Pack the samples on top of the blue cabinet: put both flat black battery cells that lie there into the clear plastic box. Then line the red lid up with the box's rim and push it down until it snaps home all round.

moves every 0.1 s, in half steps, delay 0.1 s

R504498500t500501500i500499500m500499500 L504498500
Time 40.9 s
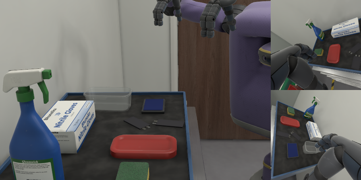C520 R526539538500600500422500438083t517489604i526592607m507592607e538534617 L552537458500600500577500564083t517511604i526408607m507408607e625510423

R503502495500498500500t500511501i500488500m500488500
R502508485500496500500
R499524465500492500500t500514501i500489500m500489500
R498542446500486500500t500506500i500496500m500496500
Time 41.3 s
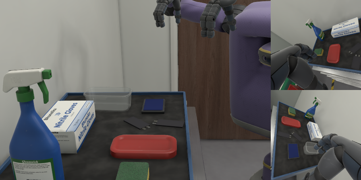C520 R526541536500600500423500436067t517499605i526581607m507581607e537534617 L552537458501600500577500564083t517511604i526408607m507408607e625510423

R495556428500482500500t500505500i500495500m500495500
R494564416500478500500t500502500i500499500m500499500
R493570411500476500500t500512500i500492500m500496500
R494572409499476502500t500501500i500499500m500499500
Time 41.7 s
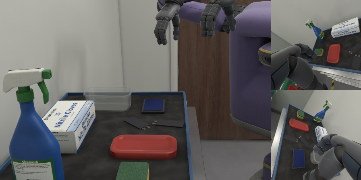C520 R524555519501600501433501425056t517505606i526577607m507577607e532534610 L552537458501600500577500564083t517511604i526408607m507408607e625510423

R494572409499476502500t500512499i500491499m500495499e466500437
R492572408500476500500t500496500i500499500m500499500
R492572408500476500500
R492572408498476499500i500502500m500502500
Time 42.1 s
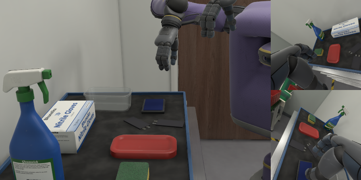C520 R522571499500600501448501414046t517511606i526573606m507573606e525534596 L552537458501600500577500564083t517511604i526408607m507408607e625510423

R493570411497478501500
R492570413499478502500
R492566424499480502500e487524426
R495560440499484502500e492522441
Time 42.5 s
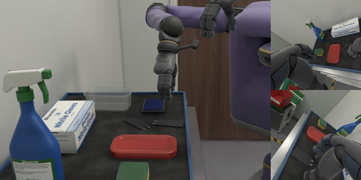C520 R519588480500600501464501407052t517506606i526574606m507574606e519539578 L552537458501600500577500564083t517511604i526408607m507408607e625510423

R498544462499490502500
R501526482500496500500
R501510494
R503502499
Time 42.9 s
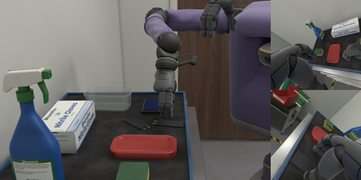C520 R519597473500600501470501405052t517506606i526574606m507574606e518543569 L552537458501600500577500564083t517511604i526408607m507408607e625510423

hold
hold
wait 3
R504494500
hold
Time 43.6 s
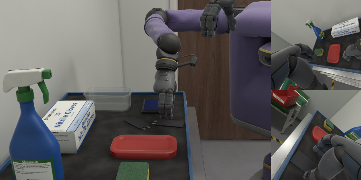C520 R519597473500600501470501405052t517506606i526574606m507574606e518543569 L552537457501600500577500564083t517511604i526408607m507408607e625510423

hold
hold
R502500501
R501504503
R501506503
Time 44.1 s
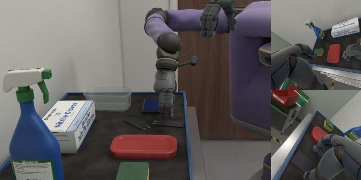C520 R519597473500600501470501405052t517506606i526574606m507574606e518543569 L552537458501600500577500564083t517511604i526408607m507408607e625510423

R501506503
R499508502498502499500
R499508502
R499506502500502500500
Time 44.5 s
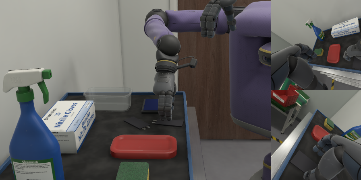C520 R518599473501600501469501405052t517506606i526574606m507574606e518544570 L552537458501600500577500563083t517511604i526408607m507408607e625510423

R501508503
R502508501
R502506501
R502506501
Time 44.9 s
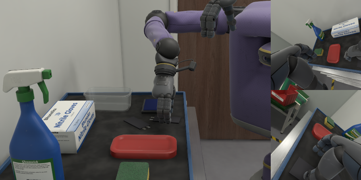C520 R518601474501600501468501405052t517506606i526574606m507574606e518546570 L552537458501600500577500563083t517511604i526408607m507408607e625510423

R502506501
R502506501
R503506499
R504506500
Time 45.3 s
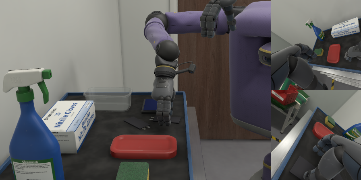C520 R517603474501600501468501405052t517506606i526574606m507574606e518547570 L552537458501600500577500564083t517511604i526408607m507408607e625510423

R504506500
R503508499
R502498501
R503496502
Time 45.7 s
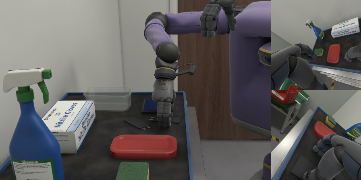C520 R518604473501600501468501405053t517505606i526574606m507574606e518547569 L552537458500600500577500564083t517511604i526408607m507408607e625510423

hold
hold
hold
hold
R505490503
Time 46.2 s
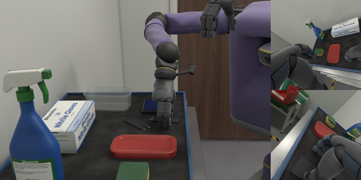C520 R518604474501600501468501405053t517506606i526574606m507574606e518547569 L552537458501600500577500564083t517511604i526408607m507408607e625510423

R510482506
R520472514499498502500
R530470519499496502500
R530478519500494500500
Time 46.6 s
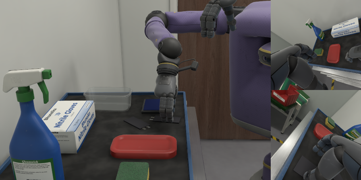C520 R520600476500600500469500405053t517506606i526574606m507574606e518546571 L552537458501600500577500563083t517511604i526408607m507408607e625510423

R523488515
R514494508500498500500
hold
hold
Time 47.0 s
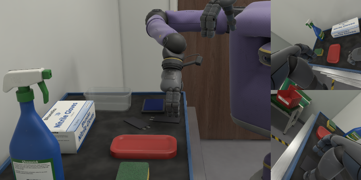C520 R524598478500600500472500404053t517506606i526574606m507574606e518545574 L552537458501600500577500564083t517511604i526408607m507408607e625510423

hold
R503502502
R502504501502498501500
R503506499
R503506499
R502506501
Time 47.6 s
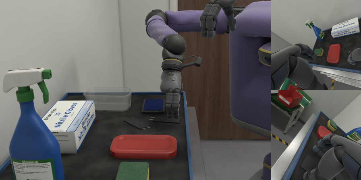C520 R524599478500600501473501404053t517506606i526574606m507574606e518545574 L552537458501600500577500564083t517511604i526408607m507408607e625510423

R500506500
R503506499
R503506499500498500500
R503506499
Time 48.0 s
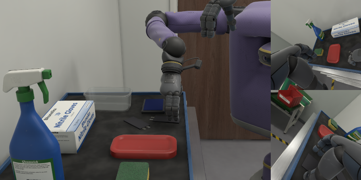C520 R524601478500600501473501404053t517506606i526574606m507574606e518546574 L552537458501600500577500563083t517511604i526408607m507408607e625510423

R502506501
R503506499
R503506499
R504506500
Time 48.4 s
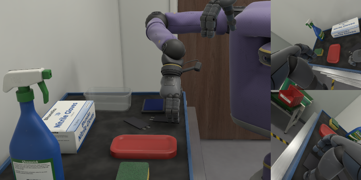C520 R524603478500600501473501404053t517506606i526574606m507574606e518547574 L552537458501600500577500564083t517511604i526408607m507408607e625510423

R502506501
R502506501
R502506501
R503498499
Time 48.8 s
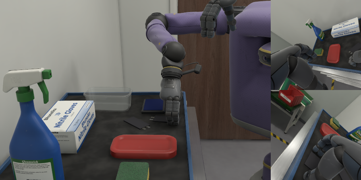C520 R524605478500600501474501404052t517506606i526574606m507574606e518548574 L552537458501600500577500564083t517511604i526408607m507408607e625510423

hold
hold
R503496502
hold
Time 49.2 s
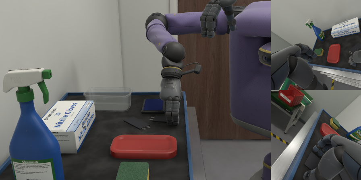C520 R523605478500600501473501404052t517506606i526574606m507574606e518548574 L552537458501600500577500564083t517511604i526408607m507408607e625510423

hold
Rt500505500i500495500m500495500
hold
R503498499t500505500i500495500m500495500
Rt500504500i500495500m500495500
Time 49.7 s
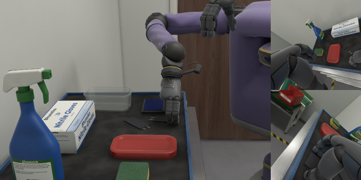C520 R524605478500600501473501404046t517509606i526571606m507571606e518548574 L552537458501600500577500564083t517511604i526408607m507408607e625510423

Rt500504500i500495500m500495500
Rt500504500i500495500m500495500
Rt500504500i500495500m500495500
Rt500504500i500495500m500495500
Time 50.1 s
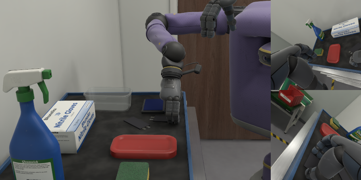C520 R524605478500600501473501404036t517513606i526565606m507565606e518548574 L552537458501600500577500564083t517511604i526408607m507408607e625510423

Rt500500499i500499500m500500501
Rt500505499i500498499m500499499
Rt500507499i500497499
Ri500496499m500498500
Rm500498500
hold
Rt500506499i500495499m500497499
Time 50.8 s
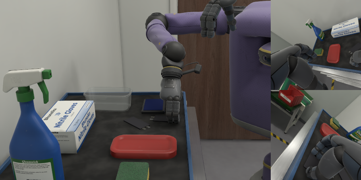C520 R524605478500600501473501404031t517516605i526563606m507563606e518548574 L552537458501600500577500564083t517511604i526408607m507408607e625510423

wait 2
Rt501505500m500498500
Rt501505500i500496499
Rt501506499i500496499m500498500
Rt501506499i500495499
Rt501507499m500499500
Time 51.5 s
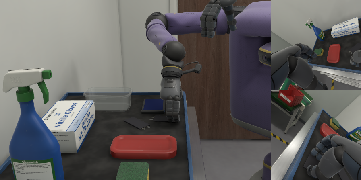C520 R524604478500600501473501404023t517520605i526559606m507559606e518548574 L552537458501600500577500563083t517511604i526408607m507408607e625510423

Rt501508499i500495499
Ri500494499m500498500
Rt501509498
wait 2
R503492502
R500478504501500498500
R488450509499500493500
